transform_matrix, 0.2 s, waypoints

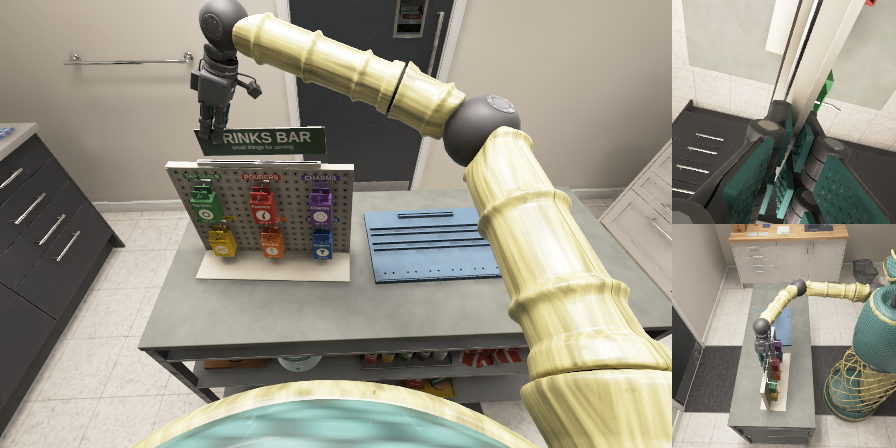R 751 307 436, 0 38 -93, -100 -1 0, 3. Base. Camera 131 2 795, 69 2 -73, 3 -100 0
matrix: 0.006 -1.000 -0.001 0.751 -0.926 -0.006 0.379 0.307 -0.379 -0.001 -0.926 0.436; gripper: 0.003
base: 0.000 0.000 0.000

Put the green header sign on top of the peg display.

matrix: 0.006 -1.000 -0.001 0.750 -0.929 -0.006 0.371 0.309 -0.371 -0.001 -0.929 0.433; gripper: 0.000
